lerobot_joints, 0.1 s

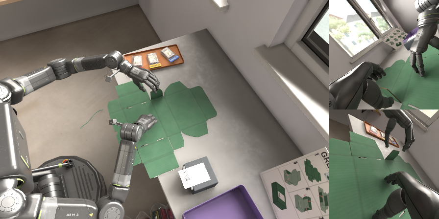R joints 72 22 -53 93 52 -75 12, 594 -27 776, 2 1 -100, 74 67 2, 96, tips 13 -6 124, 21 106 124, 5 104 126, -13 107 122, -28 104 102. L joints 71 36 -44 81 85 -45 -26, 687 123 853, 34 -38 -86, -56 65 -51, 61, tips 14 -9 125, 21 -84 125, 4 -85 125, -12 -86 122, -28 -87 109. Torso joints 147. Base. Camera 480 -507 1817, 21 45 -87, 92 -40 1
{"right_j1.pos": 71.7, "right_j2.pos": 22.4, "right_j3.pos": -53.0, "right_j4.pos": 92.6, "right_j5.pos": 52.0, "right_j6.pos": -74.8, "right_j7.pos": 11.9, "right_grip.pos": 100, "right_thumb_x.pos": 13.4, "right_thumb_y.pos": -6.1, "right_thumb_z.pos": 124.5, "right_index_x.pos": 21.0, "right_index_y.pos": 106.0, "right_index_z.pos": 124.1, "right_middle_x.pos": 5.2, "right_middle_y.pos": 104.0, "right_middle_z.pos": 126.0, "right_ring_x.pos": -12.5, "right_ring_y.pos": 106.7, "right_ring_z.pos": 121.6, "right_little_x.pos": -28.1, "right_little_y.pos": 104.4, "right_little_z.pos": 102.2, "left_j1.pos": 71.1, "left_j2.pos": 35.9, "left_j3.pos": -44.4, "left_j4.pos": 81.2, "left_j5.pos": 84.6, "left_j6.pos": -45.4, "left_j7.pos": -26.1, "left_grip.pos": 63, "left_thumb_x.pos": 14.4, "left_thumb_y.pos": -8.9, "left_thumb_z.pos": 124.5, "left_index_x.pos": 20.9, "left_index_y.pos": -84.3, "left_index_z.pos": 125.2, "left_middle_x.pos": 4.0, "left_middle_y.pos": -84.7, "left_middle_z.pos": 125.1, "left_ring_x.pos": -12.4, "left_ring_y.pos": -85.5, "left_ring_z.pos": 121.6, "left_little_x.pos": -28.0, "left_little_y.pos": -86.7, "left_little_z.pos": 109.1, "t1.pos": 146.6, "forward.pos": 0.0, "left.pos": 0.0, "turn_left.pos": 0.0}

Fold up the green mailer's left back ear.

{"right_j1.pos": 73.9, "right_j2.pos": 22.3, "right_j3.pos": -52.4, "right_j4.pos": 89.5, "right_j5.pos": 58.8, "right_j6.pos": -75.7, "right_j7.pos": 2.8, "right_grip.pos": 80, "right_thumb_x.pos": 12.6, "right_thumb_y.pos": 5.6, "right_thumb_z.pos": 126.3, "right_index_x.pos": 21.1, "right_index_y.pos": 105.6, "right_index_z.pos": 124.3, "right_middle_x.pos": 6.5, "right_middle_y.pos": 89.1, "right_middle_z.pos": 127.7, "right_ring_x.pos": -12.6, "right_ring_y.pos": 106.7, "right_ring_z.pos": 121.6, "right_little_x.pos": -28.2, "right_little_y.pos": 104.3, "right_little_z.pos": 102.2, "left_j1.pos": 68.2, "left_j2.pos": 44.3, "left_j3.pos": -46.0, "left_j4.pos": 98.1, "left_j5.pos": 73.1, "left_j6.pos": -45.9, "left_j7.pos": -6.0, "left_grip.pos": 63, "left_thumb_x.pos": 14.6, "left_thumb_y.pos": -8.8, "left_thumb_z.pos": 124.3, "left_index_x.pos": 20.9, "left_index_y.pos": -84.7, "left_index_z.pos": 125.1, "left_middle_x.pos": 4.0, "left_middle_y.pos": -84.8, "left_middle_z.pos": 125.1, "left_ring_x.pos": -12.4, "left_ring_y.pos": -85.4, "left_ring_z.pos": 121.6, "left_little_x.pos": -27.6, "left_little_y.pos": -87.4, "left_little_z.pos": 109.2, "t1.pos": 146.9, "forward.pos": 0.0, "left.pos": -0.1, "turn_left.pos": 0.0}
